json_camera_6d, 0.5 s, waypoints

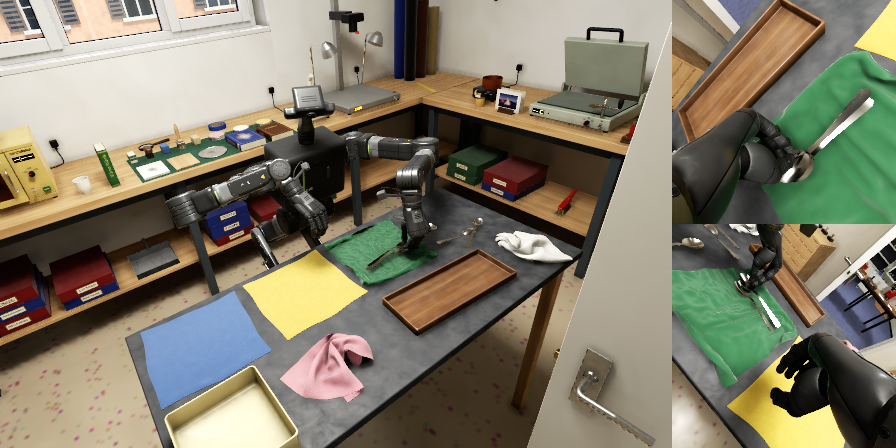R -63 18 1289, 8 84 54, 83 25 -51, 21, tips 15 29 124, 21 64 125, 4 65 125, -12 65 121, -28 66 110. L 229 65 1306, -11 64 76, -37 -74 56, 0, tips 18 -43 122, 23 -54 126, 7 -52 124, -11 -43 56, -22 -42 51. Base. Camera 823, -8 -84 -54
{"right": {"position": [-0.063, 0.018, 1.289], "rotation": [0.559, -0.488, 0.670, 0.825, 0.252, -0.505], "gripper": 0.021, "thumb": [0.015, 0.029, 0.124], "index": [0.021, 0.064, 0.125], "middle": [0.004, 0.065, 0.125], "ring": [-0.012, 0.065, 0.121], "little": [-0.028, 0.066, 0.110]}, "left": {"position": [0.229, 0.065, 1.306], "rotation": [-0.922, 0.221, -0.319, -0.372, -0.737, 0.564], "gripper": 0.000, "thumb": [0.018, -0.043, 0.122], "index": [0.023, -0.054, 0.126], "middle": [0.007, -0.052, 0.124], "ring": [-0.011, -0.043, 0.056], "little": [-0.022, -0.042, 0.051]}, "base": [0.000, 0.000, 0.000]}

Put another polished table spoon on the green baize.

{"right": {"position": [-0.063, 0.018, 1.289], "rotation": [0.560, -0.487, 0.671, 0.825, 0.252, -0.505], "gripper": 0.020, "thumb": [0.015, 0.029, 0.124], "index": [0.021, 0.065, 0.125], "middle": [0.004, 0.065, 0.125], "ring": [-0.012, 0.065, 0.121], "little": [-0.028, 0.066, 0.109]}, "left": {"position": [0.229, 0.071, 1.310], "rotation": [-0.934, 0.188, -0.305, -0.338, -0.746, 0.574], "gripper": 0.000, "thumb": [0.022, -0.063, 0.112], "index": [0.020, -0.039, 0.119], "middle": [0.006, -0.046, 0.122], "ring": [-0.011, -0.043, 0.056], "little": [-0.022, -0.042, 0.051]}, "base": [0.000, 0.000, 0.000]}
